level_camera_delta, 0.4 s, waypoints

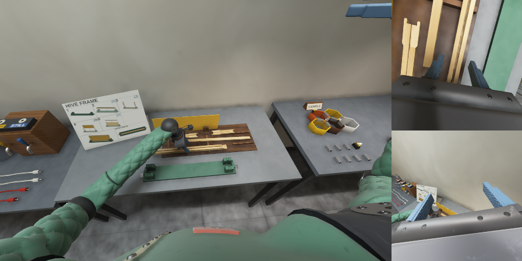R 391 75 449, -66 16 73, 72 -12 68, 110. L -51 752 496, 39 92 3, 9 0 -100, 55. Head -9 50. Camera 808, 0 77 64, 100 0 0

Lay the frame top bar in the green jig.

R500500500500500500500 L500524500500500500500
